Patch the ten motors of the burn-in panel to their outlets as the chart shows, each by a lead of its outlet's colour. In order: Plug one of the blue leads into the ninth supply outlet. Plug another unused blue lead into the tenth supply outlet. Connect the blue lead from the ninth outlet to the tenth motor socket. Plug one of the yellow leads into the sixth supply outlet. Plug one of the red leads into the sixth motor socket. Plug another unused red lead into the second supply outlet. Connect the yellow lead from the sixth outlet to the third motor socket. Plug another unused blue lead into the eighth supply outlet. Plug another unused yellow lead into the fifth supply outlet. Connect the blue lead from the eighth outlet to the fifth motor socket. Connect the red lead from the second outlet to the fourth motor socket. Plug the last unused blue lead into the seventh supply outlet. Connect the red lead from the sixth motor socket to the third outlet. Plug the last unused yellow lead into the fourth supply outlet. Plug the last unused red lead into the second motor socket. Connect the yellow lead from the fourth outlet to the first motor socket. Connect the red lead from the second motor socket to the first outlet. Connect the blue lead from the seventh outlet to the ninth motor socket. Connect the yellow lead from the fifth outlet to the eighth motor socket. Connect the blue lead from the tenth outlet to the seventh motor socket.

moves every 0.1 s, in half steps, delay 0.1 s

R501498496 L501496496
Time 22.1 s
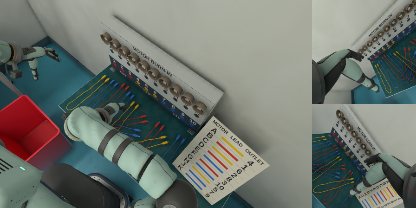C562 R465663321500600500554500584081t513490603i518589604m503590605e511621255 L406645361500600500446500416081t513510603i518411604m503411605e328636352

R514506493499502498500
R534518485494504490500
R558532479491504486500
R574542474488506481500
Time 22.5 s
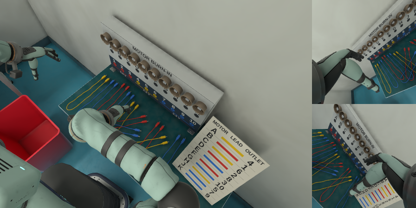C562 R470666320505600497555500583081t513490603i518589604m503590605e513621254 L406645361500600500446500416081t513510603i518411604m503411605e328636352

R583548470485508478500
R585550471485508478500
R583550470485508478500 L499498498
R585550471485508478500
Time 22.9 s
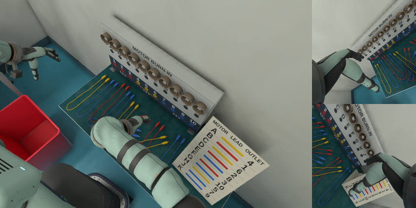C562 R489678313519597485560500580081t513490603i518589604m503590605e517624247 L406645361500600500446500416081t513510603i518411604m503411605e328636352

R585550471485508478500
R585550471483508477500
R585548473483508477500
R583548472484508480500
